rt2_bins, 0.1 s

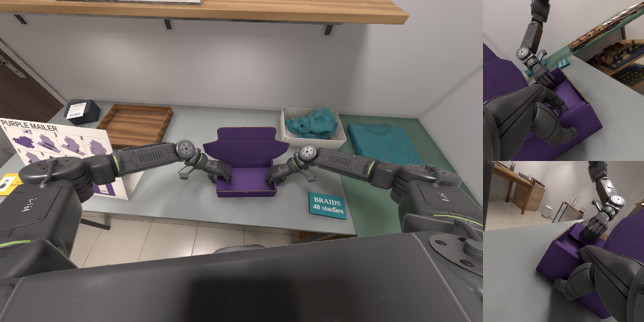R 394 -170 16, -18 19 -96, 2 98 19, 4, tips 14 33 103, 20 49 105, 4 49 104, -10 48 102, -24 50 91. L 412 49 55, -22 -13 -97, 8 99 -15, 33, tips 13 -17 104, 17 -61 105, 4 -64 105, -10 -64 102, -23 -62 92. Base. Head -6 57. Camera 120 -6 663, 54 -5 -84, -10 -100 0

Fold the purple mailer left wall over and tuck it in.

0 128 128 128 128 128 128 255 128 128 128 128 128 128 128 128 128 128 128 128 128 128 128 128 129 126 129 128 128 182 128 126 128 128 129 128 128 129 128 128 128 128 128 128 128 128 128 128 128 128
